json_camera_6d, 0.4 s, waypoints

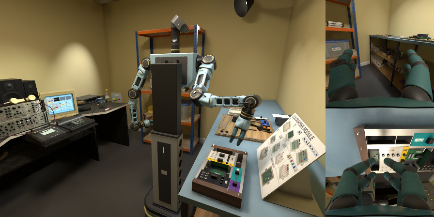R 380 167 863, -22 91 35, -48 21 -85, 16, tips 19 -16 131, 19 16 131, -19 16 131, -19 -16 131. L -64 109 1589, 85 -25 46, 51 20 -84, 112, tips 19 66 131, 19 -66 131, -19 -66 131, -19 66 131. Base. Camera 1401, -2 -96 -28
{"right": {"position": [0.380, 0.167, 0.863], "rotation": [0.850, 0.356, -0.389, -0.479, 0.213, -0.852], "gripper": 0.016, "thumb": [0.019, -0.016, 0.131], "index": [0.019, 0.016, 0.131], "middle": [-0.019, 0.016, 0.131], "ring": [-0.019, -0.016, 0.131]}, "left": {"position": [-0.064, 0.109, 1.589], "rotation": [-0.122, -0.947, -0.298, 0.507, 0.199, -0.838], "gripper": 0.112, "thumb": [0.019, 0.066, 0.131], "index": [0.019, -0.066, 0.131], "middle": [-0.019, -0.066, 0.131], "ring": [-0.019, 0.066, 0.131]}, "base": [0.000, 0.000, 0.000]}

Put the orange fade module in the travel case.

{"right": {"position": [0.494, 0.124, 0.994], "rotation": [0.960, 0.268, -0.077, -0.147, 0.251, -0.957], "gripper": 0.017, "thumb": [0.019, -0.016, 0.131], "index": [0.019, 0.016, 0.131], "middle": [-0.019, 0.016, 0.131], "ring": [-0.019, -0.016, 0.131]}, "left": {"position": [-0.064, 0.109, 1.589], "rotation": [-0.122, -0.947, -0.298, 0.507, 0.199, -0.839], "gripper": 0.112, "thumb": [0.019, 0.066, 0.131], "index": [0.019, -0.066, 0.131], "middle": [-0.019, -0.066, 0.131], "ring": [-0.019, 0.066, 0.131]}, "base": [0.000, 0.000, 0.000]}
